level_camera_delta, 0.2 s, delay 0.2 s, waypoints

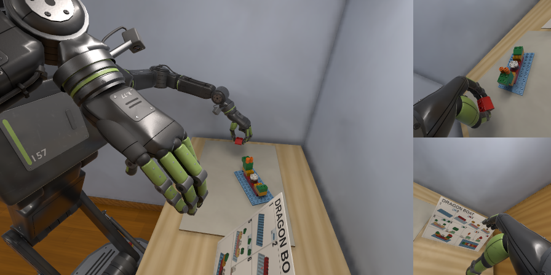R -64 211 217, 0 100 0, 91 0 -41, 96, tips 15 -12 123, 21 106 124, 4 106 125, -13 107 122, -28 104 102. L 147 518 789, 0 100 -1, -93 0 36, 26, tips 15 -24 124, 23 -65 126, 6 -65 125, -10 -41 57, -22 -41 52. Base. Camera 648, -1 54 84, 100 1 0

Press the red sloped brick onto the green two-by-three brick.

R500500500500500500500 L475509450500575500486t503474492i498514496m500512495r500498498l500499498 B500500499
